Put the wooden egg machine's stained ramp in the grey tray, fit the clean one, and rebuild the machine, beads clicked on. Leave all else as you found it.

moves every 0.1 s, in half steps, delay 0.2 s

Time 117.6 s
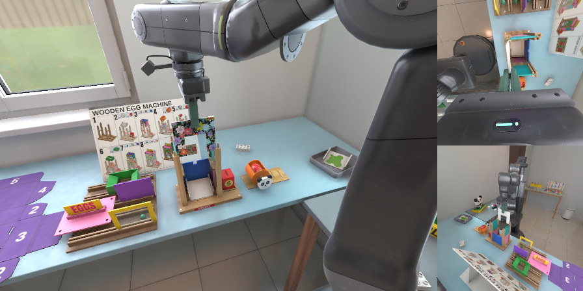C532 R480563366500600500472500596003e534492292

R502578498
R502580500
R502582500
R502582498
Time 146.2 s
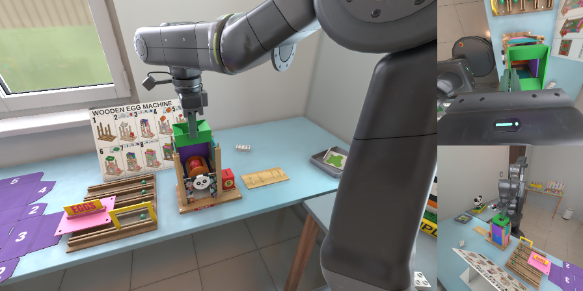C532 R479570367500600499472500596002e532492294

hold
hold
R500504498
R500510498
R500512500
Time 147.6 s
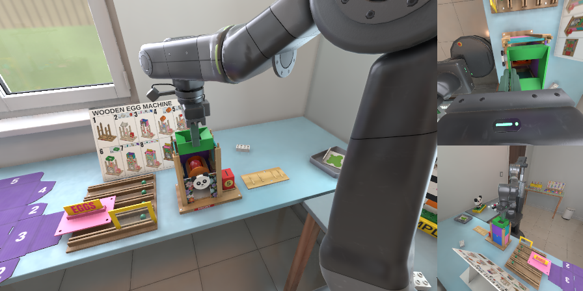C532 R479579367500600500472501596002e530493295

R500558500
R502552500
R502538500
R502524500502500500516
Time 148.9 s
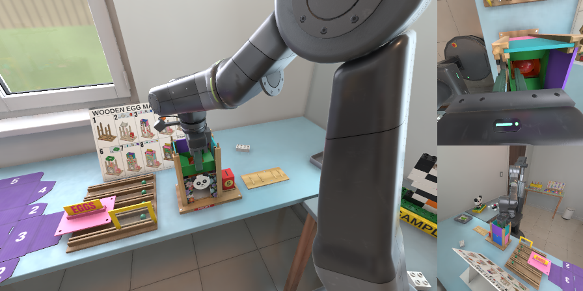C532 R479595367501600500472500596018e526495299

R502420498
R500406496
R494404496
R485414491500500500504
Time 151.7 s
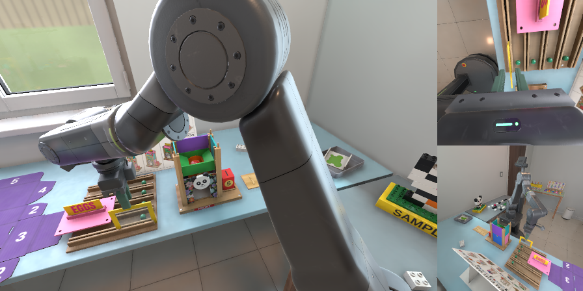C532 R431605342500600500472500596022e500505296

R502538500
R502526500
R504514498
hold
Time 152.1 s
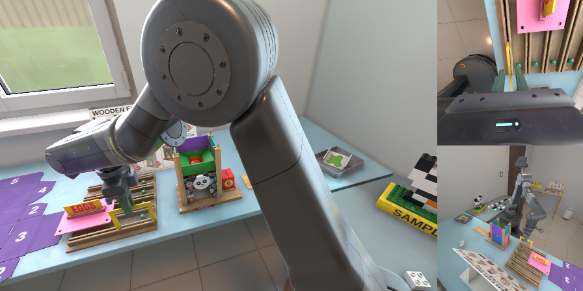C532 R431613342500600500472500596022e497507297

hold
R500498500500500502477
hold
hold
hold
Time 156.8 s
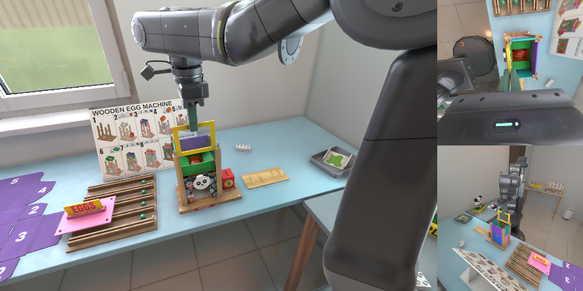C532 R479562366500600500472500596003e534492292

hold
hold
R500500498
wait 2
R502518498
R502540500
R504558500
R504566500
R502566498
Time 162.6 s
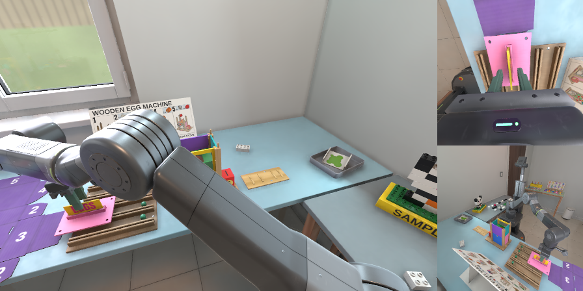C532 R389618351500600500472500596032e467539306

R502532500
R502514498
hold
hold
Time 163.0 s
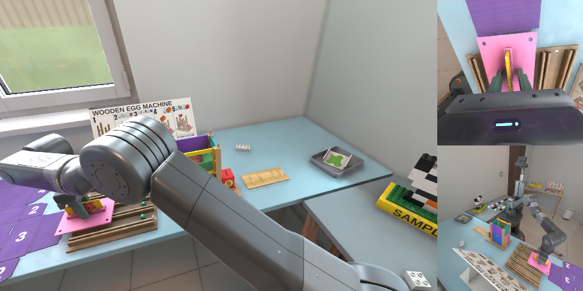C532 R389626351500600500472500596032e466541306

R502498500500500500468
hold
hold
hold
hold
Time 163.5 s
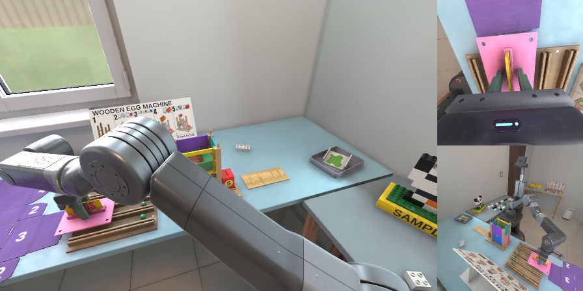C532 R389626351500600500472500596026e465541306

hold
hold
hold
R510472501
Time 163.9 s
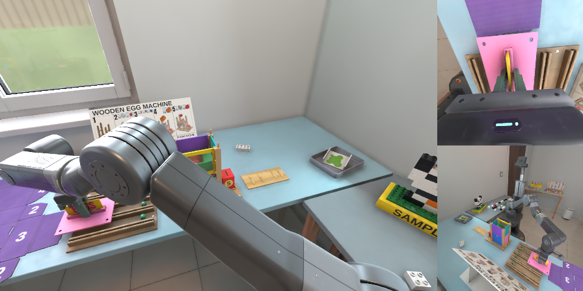C532 R389626351500600500472500596015e465541306

R520444504
R541422509
R563418515
R577416520
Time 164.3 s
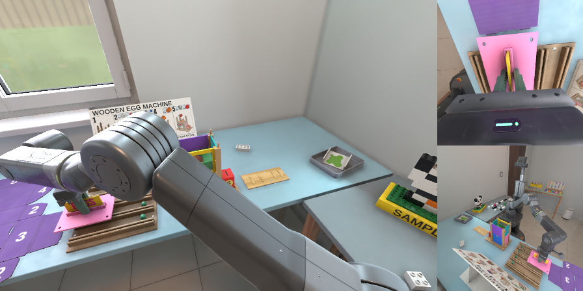C532 R391619352500600500472500596015e470534306

R579418520
R581420520
R581420520
R581420520
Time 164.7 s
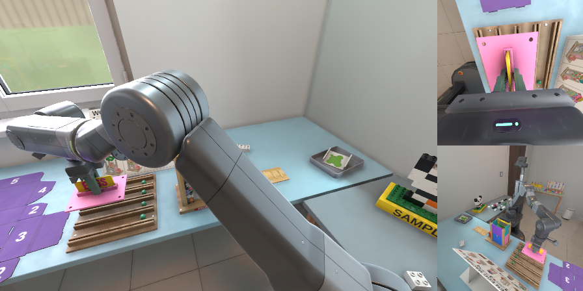C532 R407601357500600500472500596015e484519306

R579420520
R581420520
R580420522
R582424523
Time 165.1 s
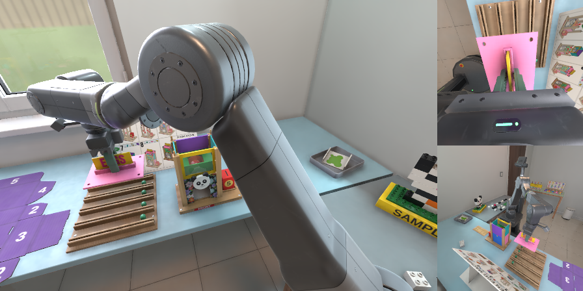C532 R426582362500600500472500596015e498509304

R586430523
R588452523
R590474523
R598496526
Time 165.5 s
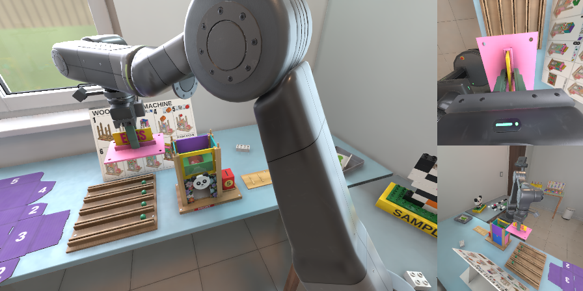C532 R442569366500600500472500596015e511501303

R604506528
R604512526
R594512524
R571512518
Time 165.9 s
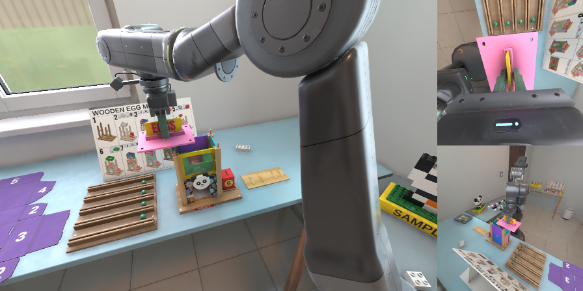C532 R463569372500600500472500596015e522496301

R545512512
R524506506
hold
R502498498
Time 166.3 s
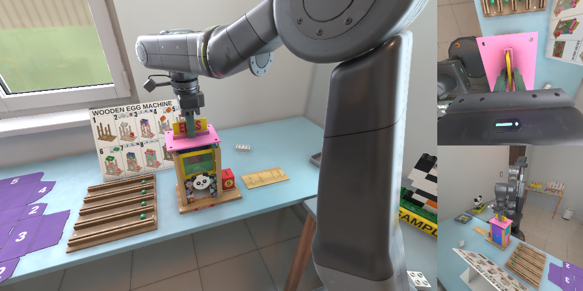C532 R476572376500600500472500596015e527495301

hold
hold
hold
R500500498
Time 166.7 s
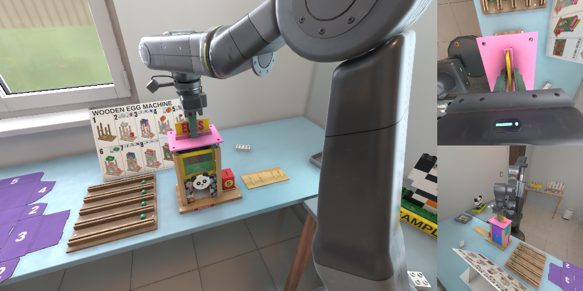C532 R477572376500600500472500596015e527495301

hold
hold
hold
R502504498
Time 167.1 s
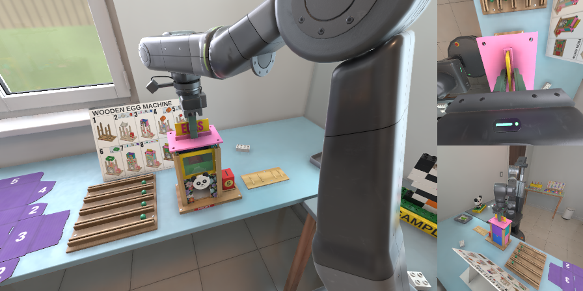C532 R476572376500600500472500596015e527495301

R502510498
R500512498
R500508498
hold
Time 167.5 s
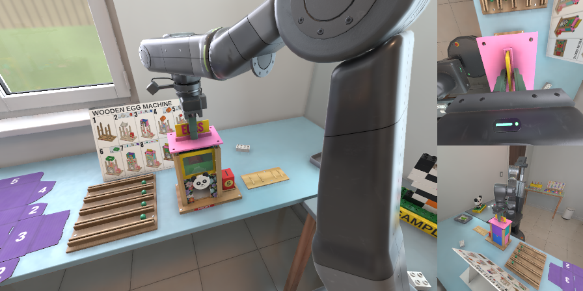C532 R476574376500600500472500596015e527495301

R502500500
hold
hold
R502508498
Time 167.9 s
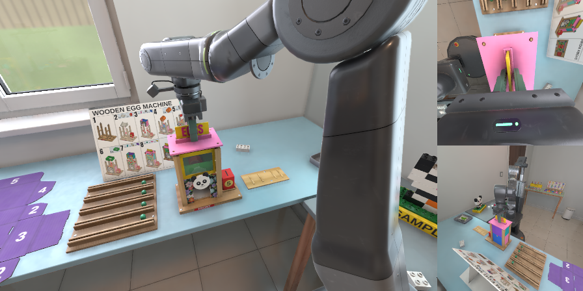C532 R476575376500600500472500596015e526495301

R502516498500500500517
R502512498
R502504498
R502500498
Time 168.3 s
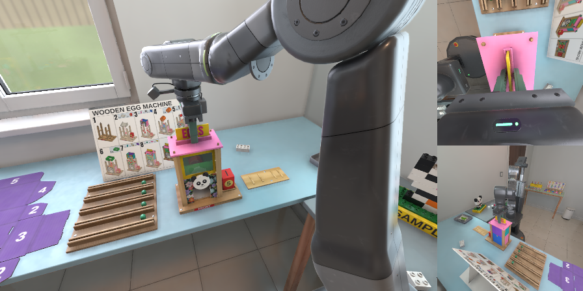C532 R476577376500600500472500596015e526496302

hold
hold
hold
hold
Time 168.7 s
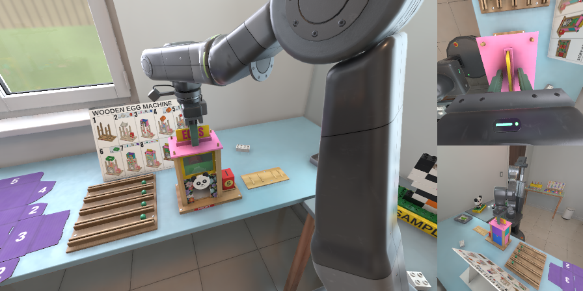C532 R476578376500600500472500596032e526496302

R500472498
R498444498500502500500
R490430497500512500500
R480432498500520500495
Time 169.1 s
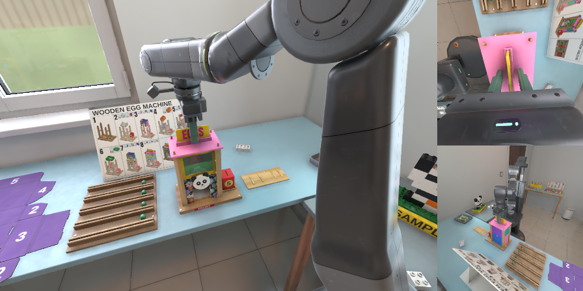C532 R476572376500600500473500596032e527495301

R462444499500528500500
R448460498500534500500
R436484499500538500500
R434506499500540502500
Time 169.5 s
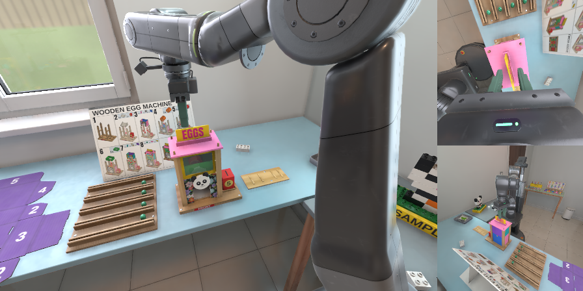C532 R468560376500600500492500600031e523496302

R440530499500538502500
R450546498500538500500
R458558499500538500500
R462566499500538502500
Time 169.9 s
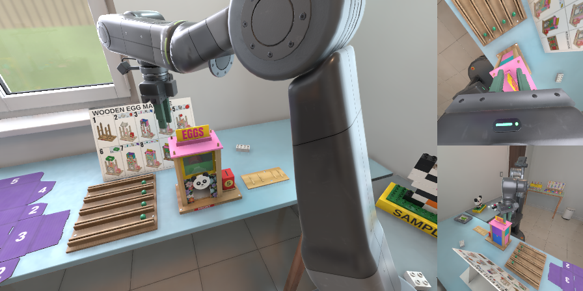C532 R455565376500600500522500598027e515500306

R466570497500538502500
R466570499500540500500
R466570499502538500500
R466572497502538500500
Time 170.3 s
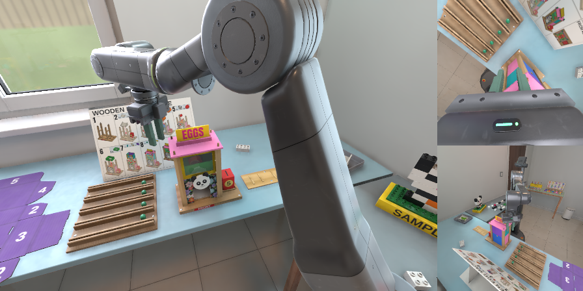C532 R445582376500600500552500585027e508505309

R466570497500538500500
R466570499500538502500
R466570499500538502500
R466570497500538500500
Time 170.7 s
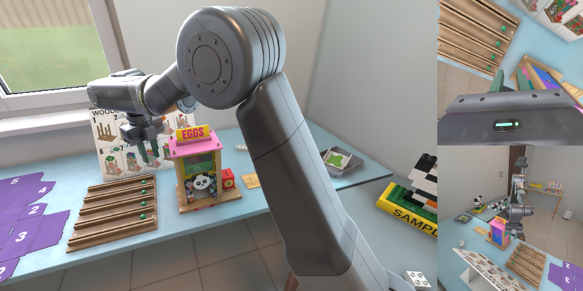C532 R438596376500600500572500570027e500510312

R466572499500538500500
R466570499502538502500
R468566499502536502500
R472560498500534500500
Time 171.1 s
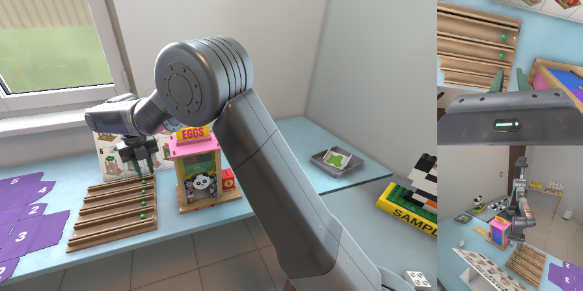C532 R431612376500600500589500546027e491518316

R478548498500526500500
R486532499500516502500
R494514500500508502500
R500504500
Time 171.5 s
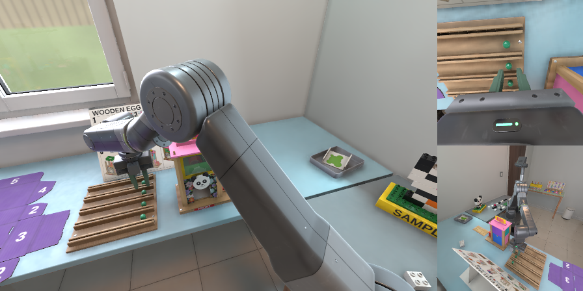C532 R425624376500600500596500528027e485524318

hold
hold
hold
R502514498
R502532498
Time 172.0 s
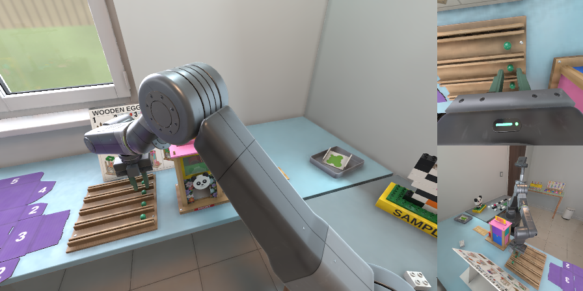C532 R425624376500600500596500527027e485525318

R502536498
R502526498
R502512498
hold
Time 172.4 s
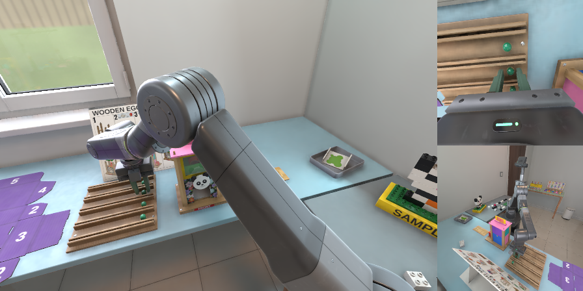C532 R425630376500600500596500527027e483527319

R502498500
R502498500500500500473
hold
hold
hold
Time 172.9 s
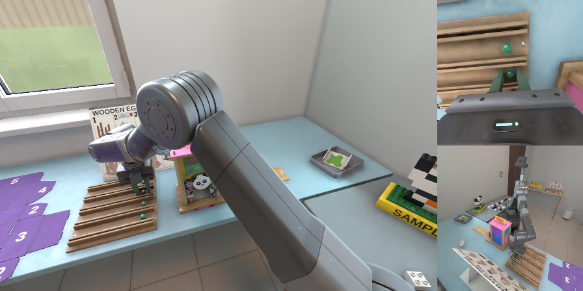C532 R425632376500600500596500527024e483527319

hold
hold
R508472501
R516444501
R528416504
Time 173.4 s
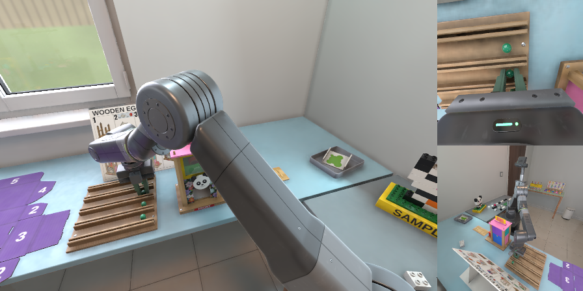C532 R426628376500600500596500527016e484526319

R540402507
R543394509
R543396509
R543396509
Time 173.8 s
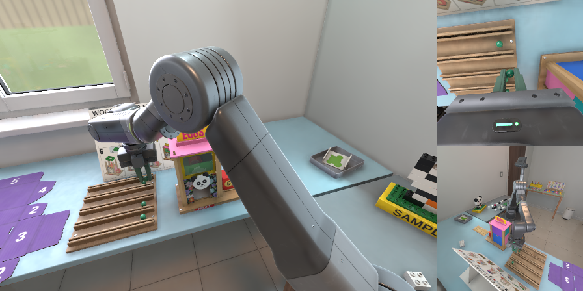C532 R432610378500600500596500527016e493517316

R543396509
R544396507
R547396510
R555402510
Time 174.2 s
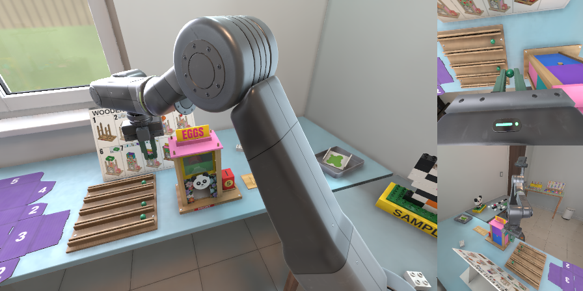C532 R441588380500600500596500527016e502509313

R565412513
R583438519
R599466522
R608492525
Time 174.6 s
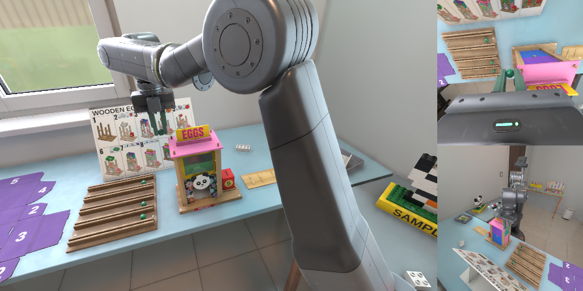C532 R455570383500600500596500527016e512503311

R609506523
R603512522
R593514519
R571514516
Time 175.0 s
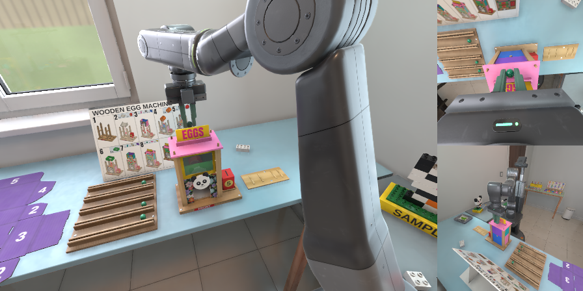C532 R478570389499600500596501527016e524499309

R545516510
R522516502
R508516499502498500500
R502516498
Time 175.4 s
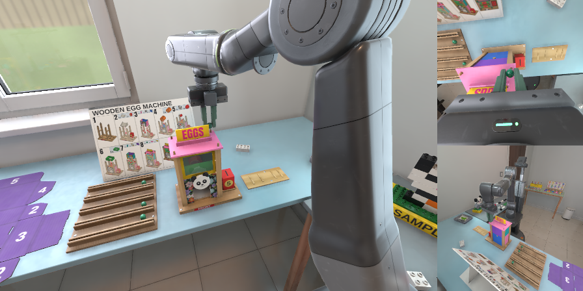C532 R489574391500600500596500527016e528497309

R500514498500500500500
hold
R502502498
hold
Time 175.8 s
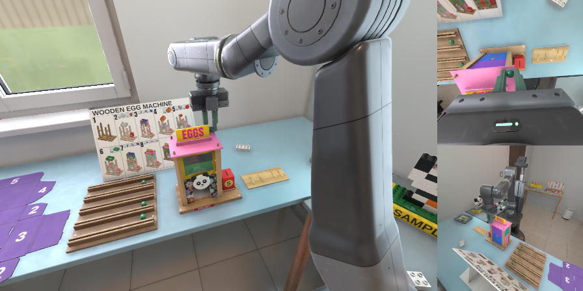C532 R489577391500600500596500528016e527498309

hold
R502500498500500500511
hold
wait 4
R500498498
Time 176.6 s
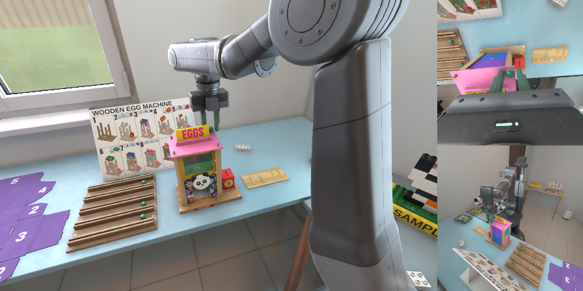C532 R489577391500600500596500528027e527498309

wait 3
R500474498
R496450494
R479434480
R457434466
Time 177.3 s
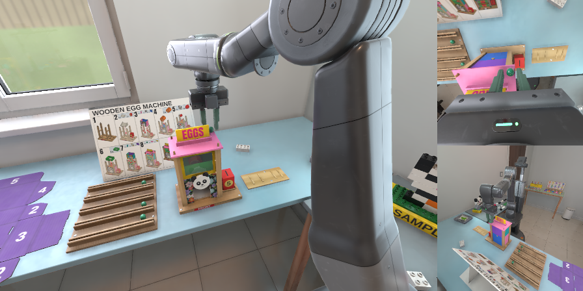C532 R488570390500600500596500528027e528497308

R438444453
R426458442
R421468438
R421480438
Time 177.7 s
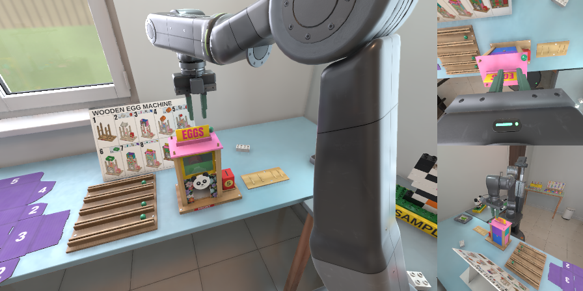C532 R476560382500600500596500528027e526496303

R423502440
R426526442
R438554451
R451574460
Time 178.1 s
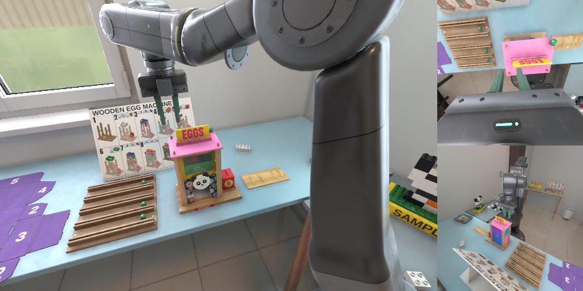C532 R458560369500600500596500528027e520497300

R460588469
R464592471
R468594473
R470594474
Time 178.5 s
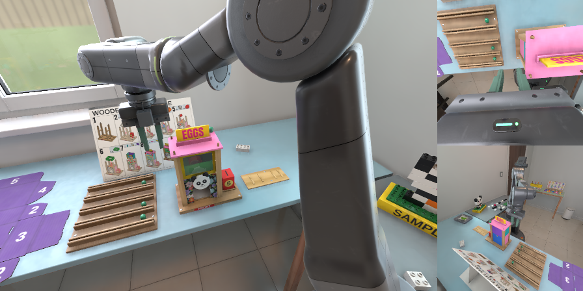C532 R449579361500600500596500528027e514499299

R470594474
R468594473
R468592473
R468590475
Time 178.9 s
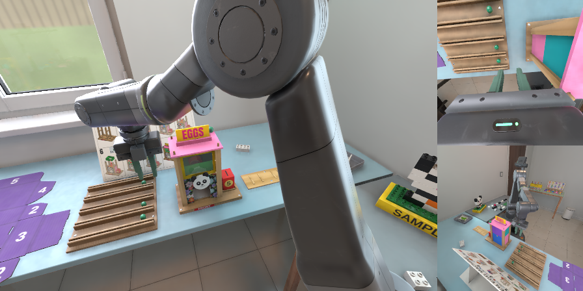C532 R440602355500600500596500528027e506503301

R472586476
R474578478
R481558484
R489536489
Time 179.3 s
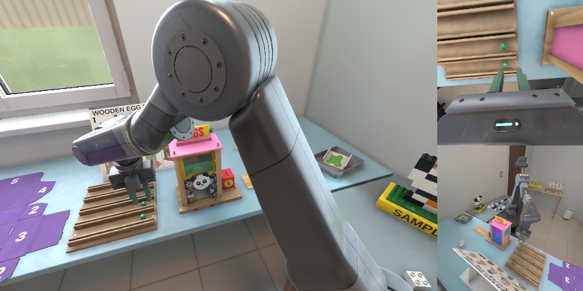C532 R434619351500600500596500528027e495509302

R496516494
R500506498
hold
hold
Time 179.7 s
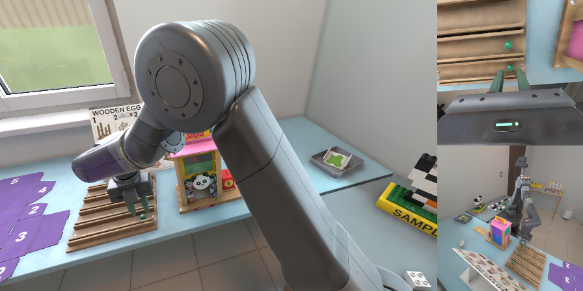C532 R433624349500600500596500528027e492512303

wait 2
R502514498
R502532498
R502536498
R502528498
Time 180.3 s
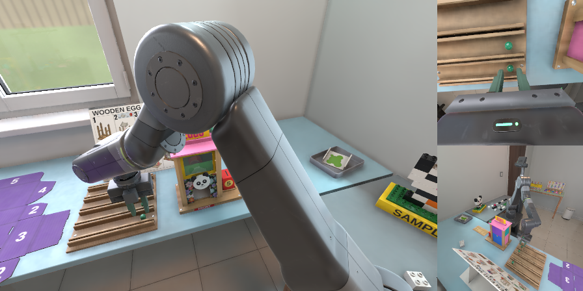C532 R433626349500600500596500528027e491513304

R502514498
R502502500
hold
R502498500500500500472
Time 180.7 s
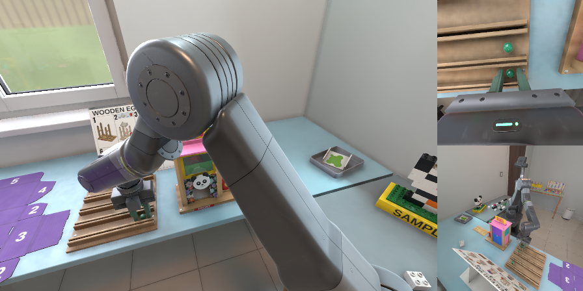C532 R433632350500600500596500528027e489514305

hold
hold
hold
hold
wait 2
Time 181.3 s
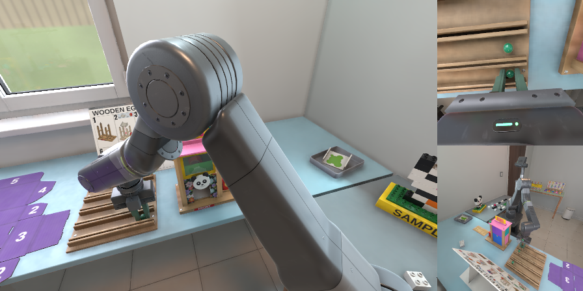C532 R433632350500600500596500528017e489515305

hold
R508472501
R516444503
R528416506
R537404511
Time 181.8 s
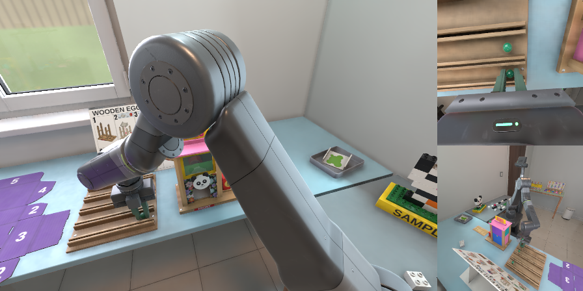C532 R434626350500600500596500528016e492512304

R543396513
R543396511
R543396511
R541396511
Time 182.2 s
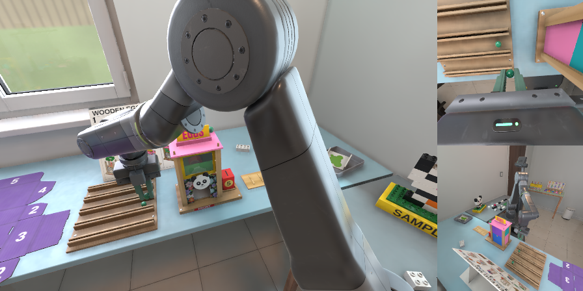C532 R443602353500600500596500528016e506503300

R543396513
R545398514
R553402516
R563412519
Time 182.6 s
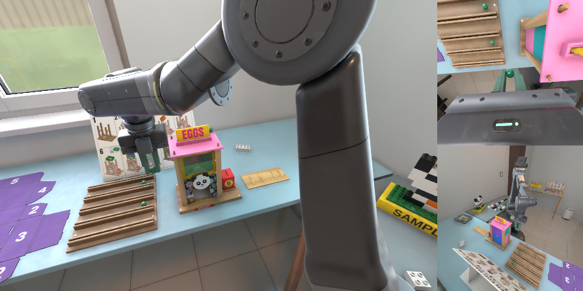C532 R451582356500600500596500528016e517497296

R580438524
R596466530
R606492532
R606506534
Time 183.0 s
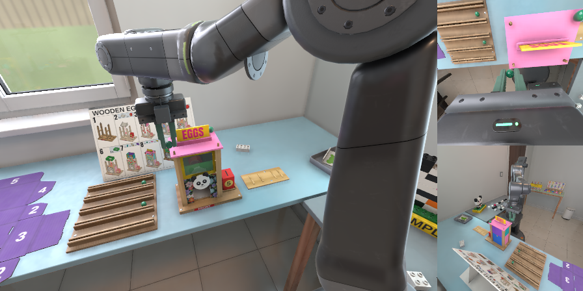C532 R468569361500600500596500528016e529493293

R602514532
R592516529
R569516521
R543516511
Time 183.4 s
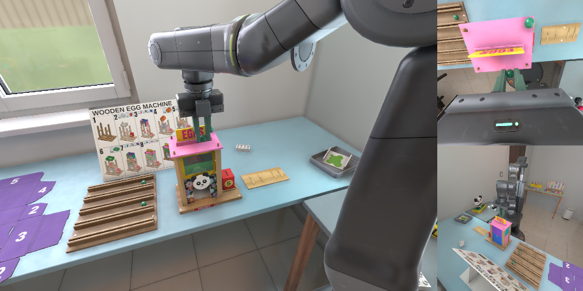C532 R489571368499600500596501528016e537491291

R520516506
R506516500
R500516500
R500516498
